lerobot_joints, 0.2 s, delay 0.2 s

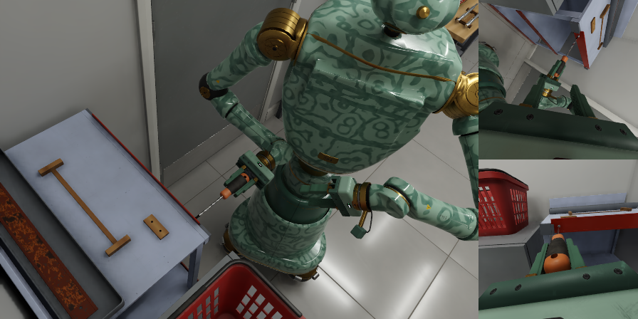R joints -1 36 -70 114 -41 -121 -46, 310 -231 908, 90 -43 2, -42 -89 16, 32. L joints 57 37 -69 126 93 -61 97, 333 -34 1036, -4 -80 -60, 7 -60 80, 50. Torso joints 379. Base. Camera 870 -167 1838, -58 -7 -81, -31 94 14
{"right_j1.pos": -0.5, "right_j2.pos": 36.4, "right_j3.pos": -69.6, "right_j4.pos": 114.4, "right_j5.pos": -41.3, "right_j6.pos": -120.6, "right_j7.pos": -46.1, "right_grip.pos": 29, "left_j1.pos": 57.4, "left_j2.pos": 36.5, "left_j3.pos": -69.0, "left_j4.pos": 125.8, "left_j5.pos": 92.9, "left_j6.pos": -61.2, "left_j7.pos": 96.7, "left_grip.pos": 45, "t1.pos": 378.9, "forward.pos": 0.0, "left.pos": 0.0, "turn_left.pos": 0.0}

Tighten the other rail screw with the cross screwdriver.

{"right_j1.pos": -6.6, "right_j2.pos": 32.9, "right_j3.pos": -60.4, "right_j4.pos": 113.7, "right_j5.pos": -49.2, "right_j6.pos": -111.7, "right_j7.pos": 4.7, "right_grip.pos": 20, "left_j1.pos": 57.4, "left_j2.pos": 36.3, "left_j3.pos": -69.1, "left_j4.pos": 125.3, "left_j5.pos": 93.0, "left_j6.pos": -61.1, "left_j7.pos": 96.3, "left_grip.pos": 45, "t1.pos": 379.9, "forward.pos": 0.1, "left.pos": 0.0, "turn_left.pos": 0.0}
